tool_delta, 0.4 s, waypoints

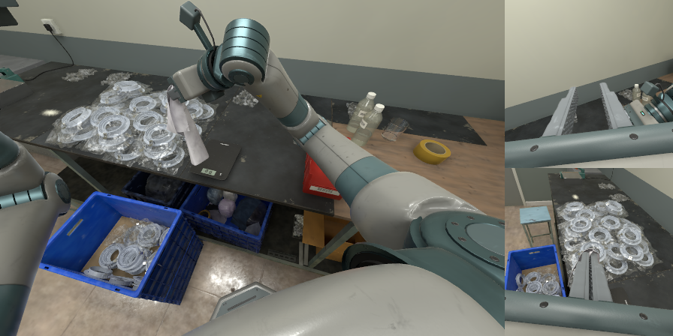R -196 229 440, -71 50 49, 58 3 81, 2. L -232 25 394, 61 9 79, 79 0 -61, 40. Camera 1507, 0 77 64, 100 0 0

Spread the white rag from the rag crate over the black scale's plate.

R506602485474480520504 L500500501500500500500
